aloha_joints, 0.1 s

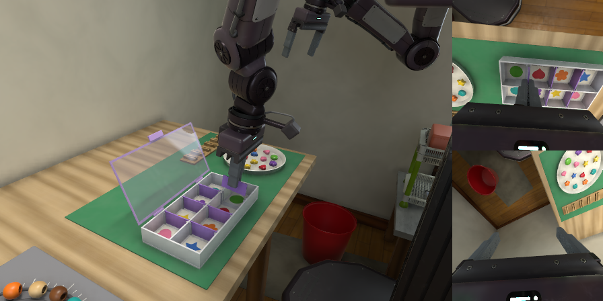R joints 0 13 -33 133 2 -114 49, 378 -74 1065, 26 -4 -97, 26 97 2, 110. L joints 69 84 -123 116 -33 -27 117, 281 380 854, 12 2 -99, -15 99 0, 1. Torso joints 871. Camera -19 819 1169, 54 -73 -42, -79 -61 3
[1.205, 1.470, -2.147, 2.030, -0.578, -0.472, 2.050, 0.01, -0.006, 0.231, -0.584, 2.321, 0.028, -1.986, 0.856, 1.00, 0.871]

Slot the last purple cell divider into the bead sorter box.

[1.196, 1.459, -2.150, 2.019, -0.565, -0.472, 2.050, 0.00, -0.006, 0.232, -0.585, 2.321, 0.028, -1.986, 0.857, 1.00, 0.871]
